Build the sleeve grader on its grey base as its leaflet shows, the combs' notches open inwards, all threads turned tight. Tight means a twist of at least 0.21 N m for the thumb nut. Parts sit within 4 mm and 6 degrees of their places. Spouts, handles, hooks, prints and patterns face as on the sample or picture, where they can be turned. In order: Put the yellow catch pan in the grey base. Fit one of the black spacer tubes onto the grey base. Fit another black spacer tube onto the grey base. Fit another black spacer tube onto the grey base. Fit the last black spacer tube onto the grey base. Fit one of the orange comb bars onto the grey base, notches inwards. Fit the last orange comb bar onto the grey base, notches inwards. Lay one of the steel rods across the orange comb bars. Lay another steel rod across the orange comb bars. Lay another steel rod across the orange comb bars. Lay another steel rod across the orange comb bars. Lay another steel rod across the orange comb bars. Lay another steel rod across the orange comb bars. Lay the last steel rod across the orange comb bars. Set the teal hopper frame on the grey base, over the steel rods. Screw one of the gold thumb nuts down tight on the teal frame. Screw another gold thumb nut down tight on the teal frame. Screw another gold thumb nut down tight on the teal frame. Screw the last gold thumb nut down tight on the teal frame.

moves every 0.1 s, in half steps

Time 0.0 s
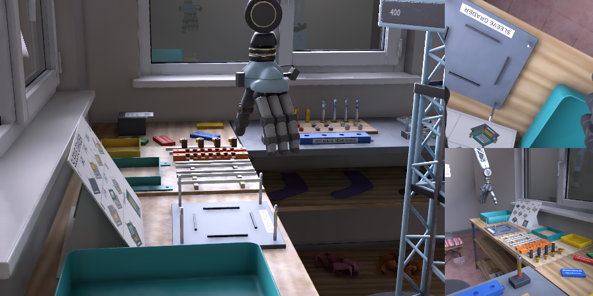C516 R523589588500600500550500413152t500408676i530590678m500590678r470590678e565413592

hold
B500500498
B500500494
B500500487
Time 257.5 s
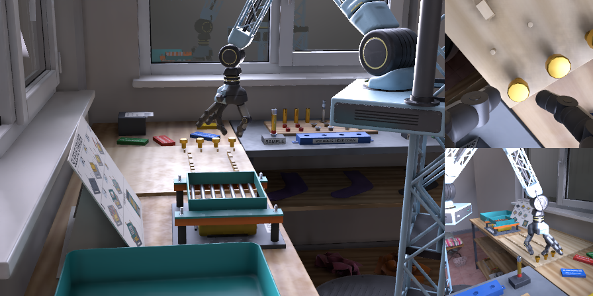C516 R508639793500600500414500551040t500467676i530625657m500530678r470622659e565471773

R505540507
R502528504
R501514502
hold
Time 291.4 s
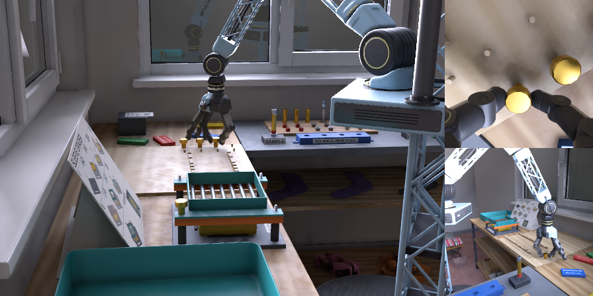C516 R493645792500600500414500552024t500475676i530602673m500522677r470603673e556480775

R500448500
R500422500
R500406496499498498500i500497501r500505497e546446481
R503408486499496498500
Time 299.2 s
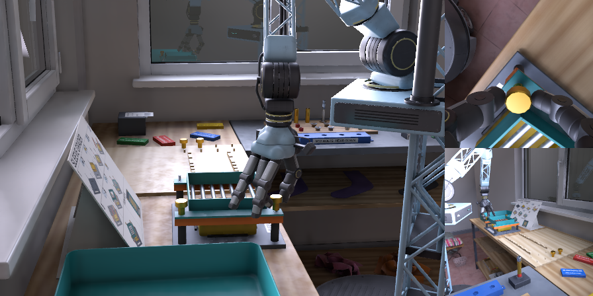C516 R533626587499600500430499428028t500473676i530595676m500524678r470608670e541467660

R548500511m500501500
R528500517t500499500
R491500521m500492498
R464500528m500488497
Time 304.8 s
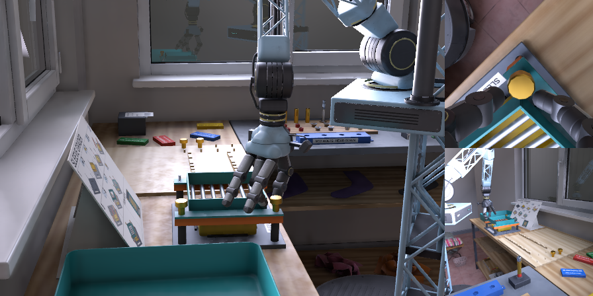C516 R530627590500600499436499423031t500472676i530624657m500526678r470625657e538469663

R514500460m500501500
R533498459m500504501
R531502455t500507499
R523502488t500512498e507496491
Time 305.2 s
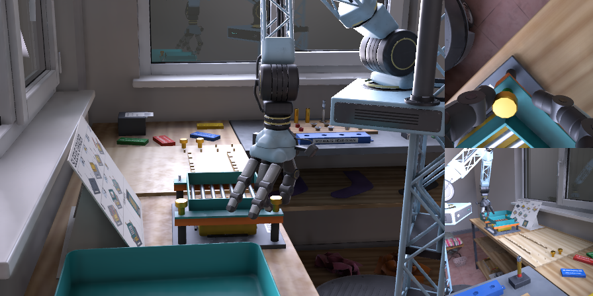C516 R533627582500600500436500423041t500462678i530624657m500526678r470625657e539471658

R518500527t500513497e508486514
R511498537t500511497m500501500
Rt500506498
Rt500499500
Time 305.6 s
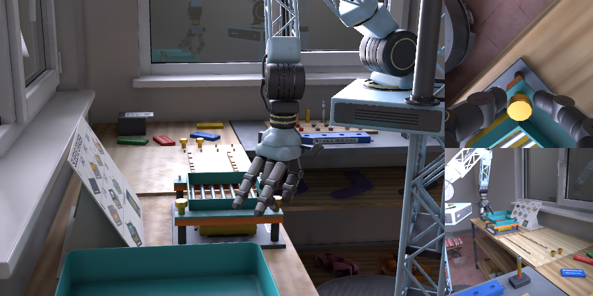C516 R535627586499600500436499423029t500474675i530624657m500527678r470625657e541468660

Rt500496501
hold
hold
R518500512
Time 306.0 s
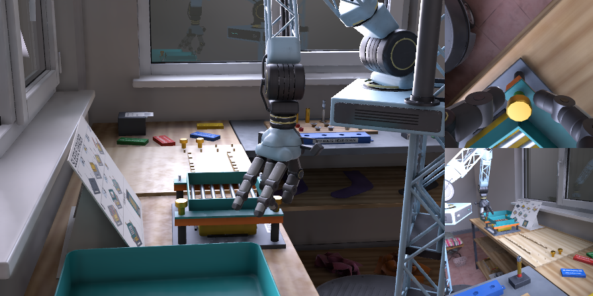C516 R535627585500600500436500423032t500472675i530624657m500527678r470625657e541468660

R531500524
R512498525
R483500522502500499500m500495499
R462502528m500491498
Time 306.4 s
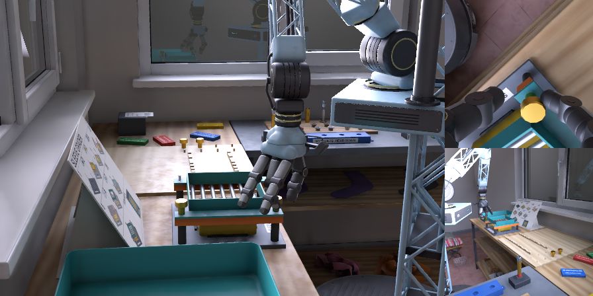C516 R537626588499600499437499422042t500471675i530624657m500536680r470625657e542466661

R458502530m500487498
R457502500m500485497
R455502464m500485497
R482502451m500495499
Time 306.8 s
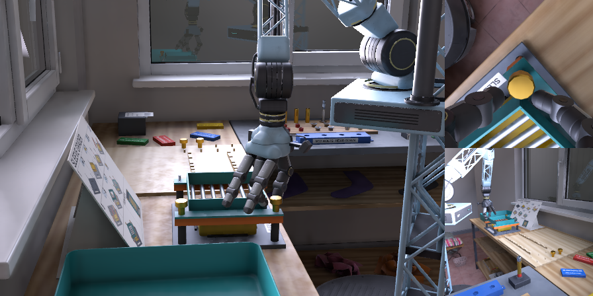C516 R528627589500600500436500423029t500471676i530624657m500523677r470625657e538469663

R514500460m500502501e498512475
R533498459m500505501
R532502457t500508499
R540502499t500512498
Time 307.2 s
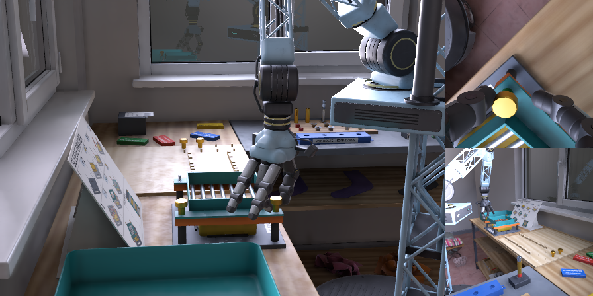C516 R533627582500600501436501423041t500462677i530624657m500526678r470625657e539471658

R548500550t500513498
R525498561
R488498539t500501500
R462502528t500498500
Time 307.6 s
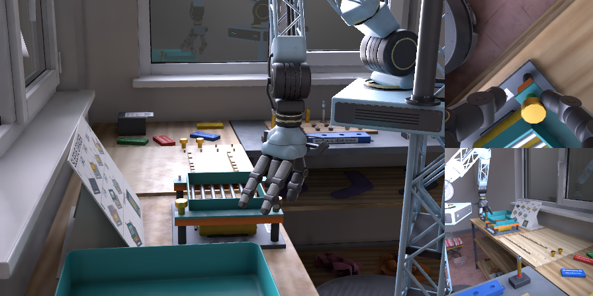C516 R538627588499600500437499422039t500474675i530624657m500536679r470625657e542466660

R456502531m500489498
R455502501m500486498e473520513
R455502464m500486497e472530494
R482502451m500495499e485524478
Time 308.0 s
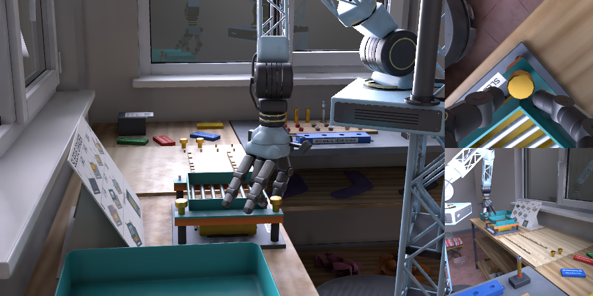C516 R529627590500600500436500423032t500471676i530624657m500526678r470625657e538470663

R516500459m500502500e503510471
R532498457m500504501e511504468
R532502457t500507499e513502469
R540502499t500512498e521484489
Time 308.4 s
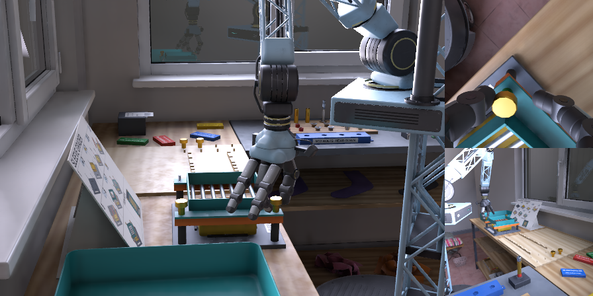C516 R533627582500600501436501423041t500462677i530624657m500526678r470625657e539471658

R548500550t500514498e529466512
R525498561t500507499e517470526
R488498539t500501500
R462504528t500498500m500493498
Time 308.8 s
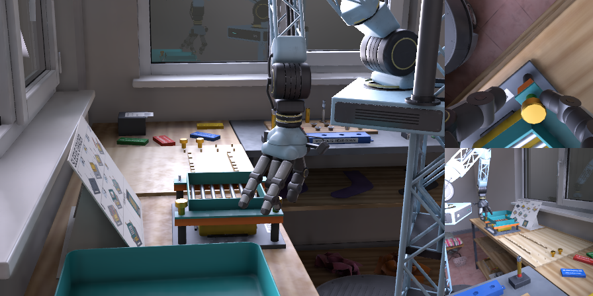C516 R538627588500600499437499422039t500473676i530624657m500535679r470625657e542467661

R454502531m500490498
R454500504m500486497
R456500466m500486497
R482502449m500495499
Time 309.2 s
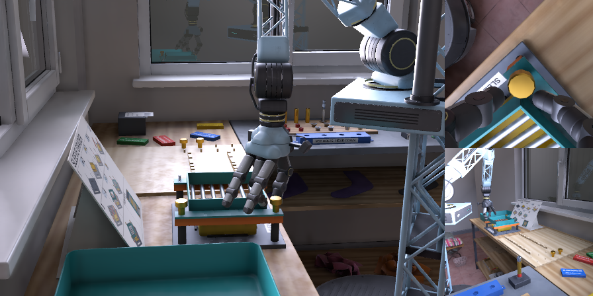C516 R529627590500600500436500423032t500471676i530624657m500526677r470625657e538469663

R515500457m500502501
R532498457
R540500454
R549500493t500511498e520486490
